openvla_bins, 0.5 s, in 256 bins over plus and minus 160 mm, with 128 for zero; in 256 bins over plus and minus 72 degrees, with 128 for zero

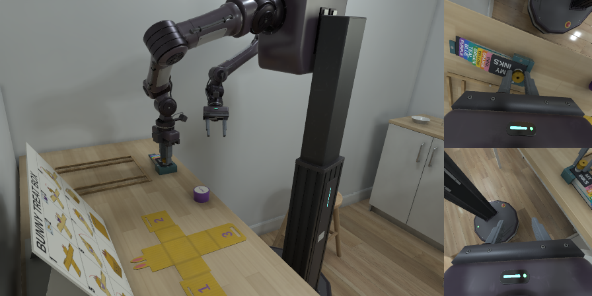R -24 -63 1409, 4 94 -33, -99 -1 -14, 59. L -211 41 1223, -6 92 38, 70 31 -65, 25. Base. Camera 1379, 5 -92 -38

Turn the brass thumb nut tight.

128 128 128 128 128 128 136 128 128 128 128 117 124 93 128 128 128
